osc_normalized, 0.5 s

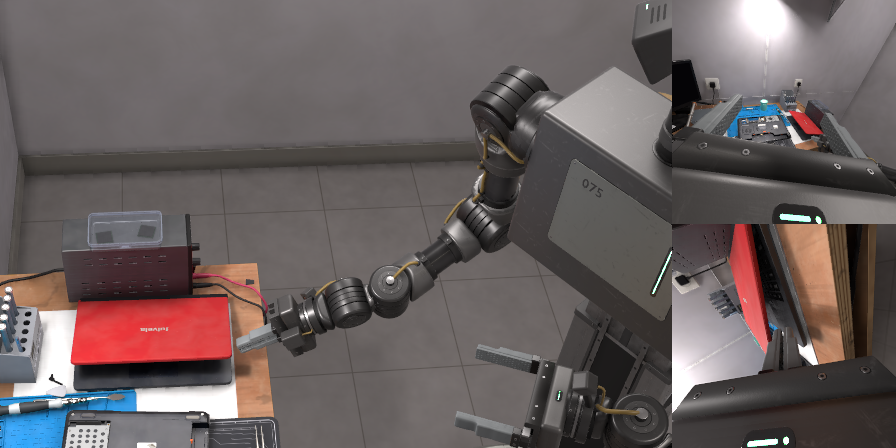R 399 -489 798, 75 -49 -44, -27 38 -88, 2. L 442 13 1254, 47 -88 -7, -88 -47 -6, 110. Camera 1220 431 2430, -51 -46 -72, -72 69 8

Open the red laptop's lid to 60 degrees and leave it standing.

[0.100, -0.085, -0.066, -0.012, -0.008, 0.000, 0.89, 0.000, 0.000, 0.000, 0.000, 0.000, 0.000, -1.00]
